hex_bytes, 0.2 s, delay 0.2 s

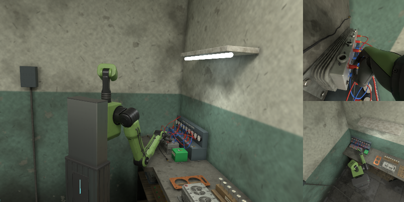R 205 619 1659, 80 53 28, -25 -13 96, 0, tips 13 38 104, 18 59 107, 7 46 62, -10 43 55. Base. Camera 1513, 1 16 99, 100 -5 0

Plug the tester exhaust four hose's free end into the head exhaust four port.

7CC8087E180E80B7CDFFF800800800800800800800800800800800800800800800
